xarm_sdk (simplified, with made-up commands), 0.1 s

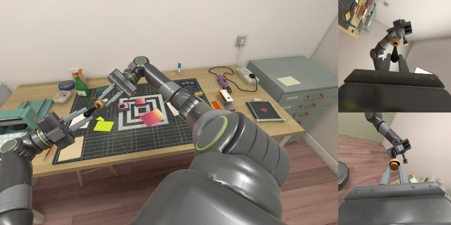R 565 -323 369, 8 96 -27, 79 11 61, 22. L 550 -238 377, -32 -93 16, 44 0 90, 21. Camera 104 -72 764, 40 -59 -69, -83 -57 0
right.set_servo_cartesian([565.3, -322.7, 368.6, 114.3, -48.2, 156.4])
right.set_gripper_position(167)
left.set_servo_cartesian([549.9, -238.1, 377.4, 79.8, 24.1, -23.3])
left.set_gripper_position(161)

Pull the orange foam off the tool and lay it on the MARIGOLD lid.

right.set_servo_cartesian([567.3, -333.5, 367.4, 114.4, -48.2, 156.3])
right.set_gripper_position(125)
left.set_servo_cartesian([549.7, -238.4, 377.4, 79.7, 24.1, -23.3])
left.set_gripper_position(2)
